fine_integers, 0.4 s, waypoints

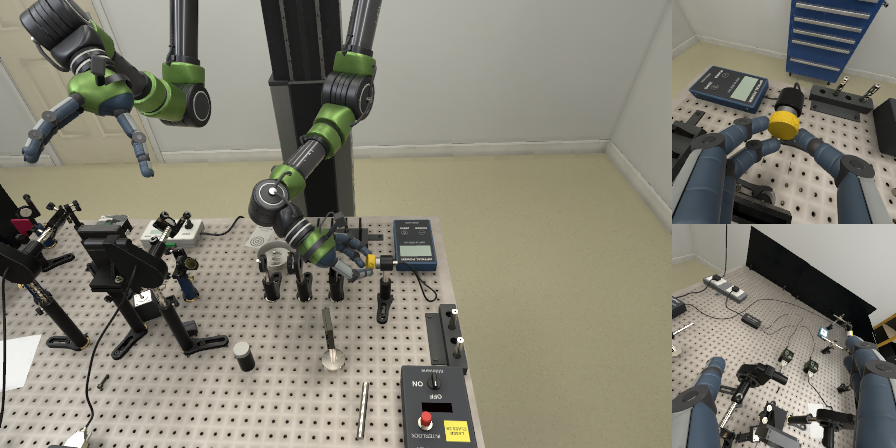R 669 -223 446, 86 8 -51, 35 -81 46, 126, tips 0 -75 146, 12 74 147, -12 74 147. L 578 172 120, -18 76 -63, 98 21 -2, 19, tips 0 20 145, 12 -23 147, -12 -10 143. Camera 1166 188 751, -75 -9 -66, -6 100 -6
66887,-22337,44604,24052,8231,14049,12610,0,-7484,14559,1152,7364,14674,-1152,7364,14674,57824,17212,11991,-14808,-18265,-6878,1946,0,1974,14547,1151,-2329,14690,-1151,-1037,14321

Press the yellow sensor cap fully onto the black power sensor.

66891,-22340,44605,24052,8230,14048,12610,0,-7483,14560,1152,7360,14675,-1151,7360,14675,57652,17949,11528,-14705,-17914,-7239,446,0,1143,14267,1151,-757,14195,-1151,-1046,14307
